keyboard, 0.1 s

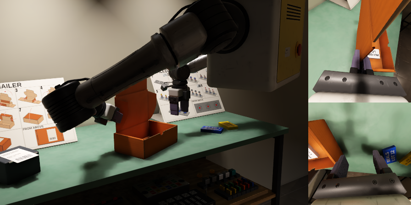R 105 329 1355, 0 100 0, 62 0 78, 66. L -149 306 1171, 54 50 67, 78 0 -63, 5. Base. Camera 442, 0 21 98, 100 2 0

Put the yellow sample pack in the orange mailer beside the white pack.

R> d25 f4 w7 e3 L> x5
